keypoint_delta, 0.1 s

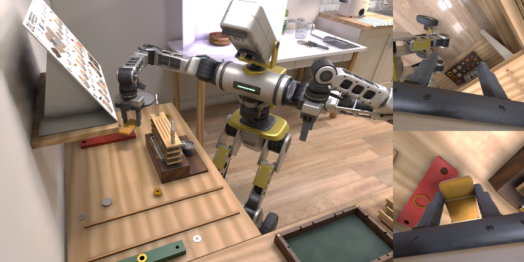R -263 647 1019, 0 100 0, 96 0 -27, 52. L 370 517 770, 0 100 0, -54 0 -84, 67. Base. Camera 1539, 1 56 83, 100 -2 0

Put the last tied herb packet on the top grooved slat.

R515469471502501484499500514 L500500500 B500500500
